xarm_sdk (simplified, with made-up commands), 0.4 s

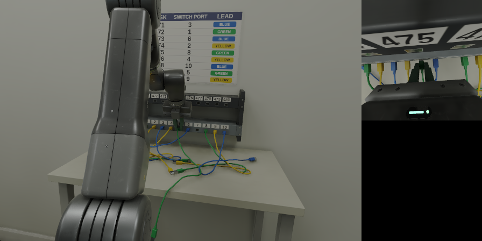R 639 226 909, 42 15 -89, 34 -94 0, 12. Base. Camera -144 -244 1144, 84 50 -22, 51 -86 3
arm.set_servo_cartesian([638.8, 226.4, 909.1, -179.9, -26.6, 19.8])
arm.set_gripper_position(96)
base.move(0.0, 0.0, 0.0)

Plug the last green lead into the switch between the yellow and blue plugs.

arm.set_servo_cartesian([648.1, 229.6, 911.0, -180.0, -27.8, 19.9])
arm.set_gripper_position(3)
base.move(0.1, 0.0, 0.0)
